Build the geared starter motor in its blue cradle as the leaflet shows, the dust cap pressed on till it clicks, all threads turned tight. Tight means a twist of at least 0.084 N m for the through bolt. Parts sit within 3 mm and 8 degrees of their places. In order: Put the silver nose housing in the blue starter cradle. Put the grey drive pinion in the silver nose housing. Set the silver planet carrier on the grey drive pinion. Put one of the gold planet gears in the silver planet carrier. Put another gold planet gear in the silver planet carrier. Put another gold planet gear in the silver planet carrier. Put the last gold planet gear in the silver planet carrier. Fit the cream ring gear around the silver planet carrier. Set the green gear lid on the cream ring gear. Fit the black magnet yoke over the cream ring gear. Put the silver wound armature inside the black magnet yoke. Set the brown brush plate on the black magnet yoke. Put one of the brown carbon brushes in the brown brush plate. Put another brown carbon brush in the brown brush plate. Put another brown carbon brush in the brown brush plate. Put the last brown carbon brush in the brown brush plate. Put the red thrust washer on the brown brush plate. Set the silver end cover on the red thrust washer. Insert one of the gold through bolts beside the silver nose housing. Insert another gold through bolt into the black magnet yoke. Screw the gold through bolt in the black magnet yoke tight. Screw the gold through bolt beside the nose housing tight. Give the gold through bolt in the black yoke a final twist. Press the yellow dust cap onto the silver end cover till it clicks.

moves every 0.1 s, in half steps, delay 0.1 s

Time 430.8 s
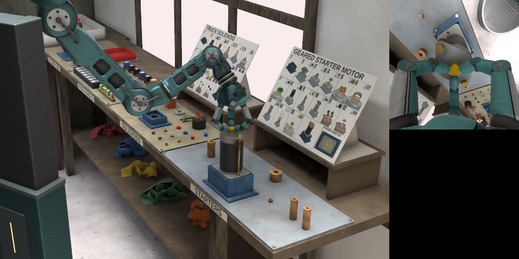C523 R530686672502600500414501551019t500483635i516509635m485509635e456655662

hold
R499498498t500514490i480489484m520488483
Rt500513491i482490486m518490485
Ri481489485m519489485
Rt500511492i484490487m517490487
Rt500508495i487493491m513493491
Rt500506496i491495493m510494493
R499496498t500504497i493496495m507496495
Rt500503498i495497496m506497496
R499494498t500502498i496498497m504497497
R499492498500500500500t500501499i497498498m503498498
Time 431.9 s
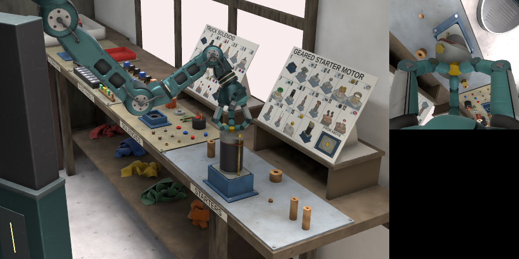C523 R530686672501600500414501552019t500482635i516509635m485509636e456655662

R499490498
Rt500500499i498499498m502499498
R499490498i498499498
hold
